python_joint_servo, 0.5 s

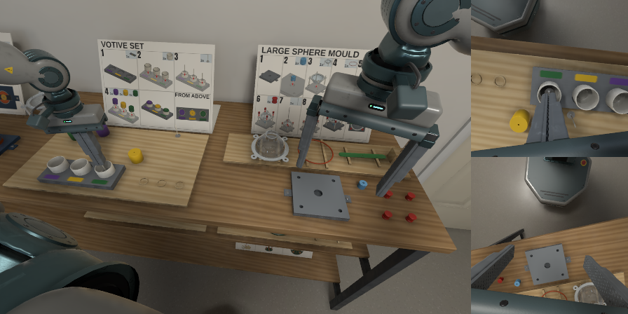R joints 105 18 -81 116 -70 96 -79, 442 -4 1097, 0 0 -100, 0 100 0, 128. L joints 16 118 -41 123 -77 58 -130, 332 587 942, -1 0 -100, -57 82 0, 1. Torso joints 680. Base. Camera 125 40 1407, 61 32 -72, 47 -88 0
right.servo_j([1.840, 0.309, -1.406, 2.029, -1.230, 1.672, -1.382])
right.gripper.move(0.128)
left.servo_j([0.273, 2.060, -0.713, 2.138, -1.340, 1.007, -2.270])
left.gripper.move(0.001)
torso.move(0.680)
base.move(0.000, 0.000, 0.000)

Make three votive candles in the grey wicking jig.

left.servo_j([0.269, 2.050, -0.731, 2.144, -1.370, 0.983, -2.255])
left.gripper.move(0.022)
